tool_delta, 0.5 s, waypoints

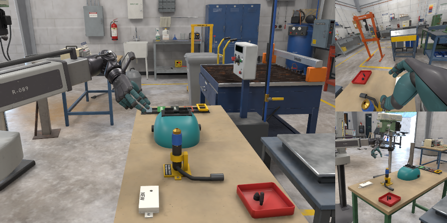R -77 280 970, 71 70 -3, -4 0 -100, 60, tips 15 10 122, 24 85 123, 6 85 123, -9 31 79, -18 32 71. Camera 553, 0 30 95, 100 1 0

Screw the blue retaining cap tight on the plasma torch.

done
